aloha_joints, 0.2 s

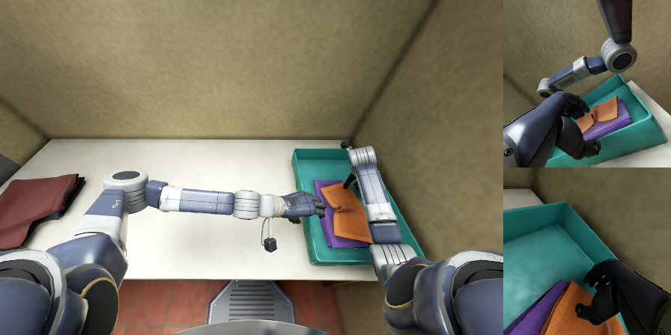R joints 51 38 -50 74 0 -91 72, 506 -436 60, -4 13 -99, 22 -97 -13, 41, tips 15 19 124, 21 75 125, 4 75 125, -13 76 122, -27 78 109. L joints 19 61 -106 103 30 -19 31, 321 -185 161, 8 -47 -88, -13 87 -48, 58, tips 15 -10 124, 21 -83 125, 4 -83 125, -13 -84 122, -28 -85 109. Torso joints 639. Base. Head 0 52. Camera 109 -1 694, 62 0 -79, 0 -100 0
[0.323, 1.063, -1.859, 1.798, 0.515, -0.339, 0.534, 0.60, 0.015, -0.010, 0.124, 0.021, -0.083, 0.125, 0.004, -0.083, 0.125, -0.013, -0.084, 0.122, -0.028, -0.085, 0.109, 0.882, 0.659, -0.874, 1.299, -0.002, -1.596, 1.263, 0.43, 0.015, 0.019, 0.124, 0.021, 0.075, 0.125, 0.004, 0.075, 0.125, -0.013, 0.076, 0.122, -0.027, 0.078, 0.109, 0.639, 0.000, 0.000, 0.000, 0.001, 0.902]

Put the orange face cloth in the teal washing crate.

[0.323, 1.063, -1.859, 1.798, 0.515, -0.339, 0.534, 0.60, 0.015, -0.010, 0.124, 0.021, -0.083, 0.125, 0.004, -0.083, 0.125, -0.013, -0.084, 0.122, -0.027, -0.085, 0.109, 0.866, 0.664, -0.855, 1.250, 0.022, -1.572, 1.270, 0.43, 0.015, 0.018, 0.124, 0.021, 0.075, 0.125, 0.004, 0.075, 0.125, -0.013, 0.076, 0.122, -0.027, 0.078, 0.109, 0.639, 0.000, 0.000, 0.000, 0.001, 0.902]
